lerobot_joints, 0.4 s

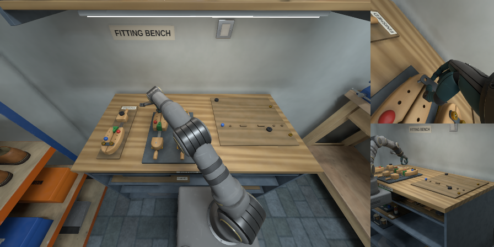R joints -44 47 -17 62 -10 41 39, 592 312 81, -1 1 -100, 100 4 -1, 7, tips 14 24 91, 15 50 91, 6 37 56. Torso joints 474. Base. Head 0 49. Camera 17 160 622, 65 0 -76, 0 -100 0
{"j1.pos": -43.7, "j2.pos": 47.1, "j3.pos": -16.8, "j4.pos": 61.6, "j5.pos": -10.1, "j6.pos": 41.3, "j7.pos": 39.3, "grip.pos": 8, "thumb_x.pos": 14.5, "thumb_y.pos": 24.4, "thumb_z.pos": 90.9, "index_x.pos": 15.2, "index_y.pos": 49.7, "index_z.pos": 91.0, "middle_x.pos": 5.6, "middle_y.pos": 37.4, "middle_z.pos": 55.8, "t1.pos": 473.7, "forward.pos": 0.0, "left.pos": 0.0, "turn_left.pos": 0.0, "pan.pos": 0.1, "tilt.pos": 49.4}

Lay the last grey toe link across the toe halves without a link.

{"j1.pos": -36.6, "j2.pos": 45.6, "j3.pos": -10.0, "j4.pos": 64.4, "j5.pos": -2.3, "j6.pos": 36.7, "j7.pos": 35.8, "grip.pos": 6, "thumb_x.pos": 14.4, "thumb_y.pos": 25.5, "thumb_z.pos": 89.9, "index_x.pos": 15.2, "index_y.pos": 47.7, "index_z.pos": 90.3, "middle_x.pos": 5.6, "middle_y.pos": 37.5, "middle_z.pos": 55.9, "t1.pos": 473.7, "forward.pos": 0.0, "left.pos": 0.0, "turn_left.pos": 0.0, "pan.pos": 0.0, "tilt.pos": 49.4}
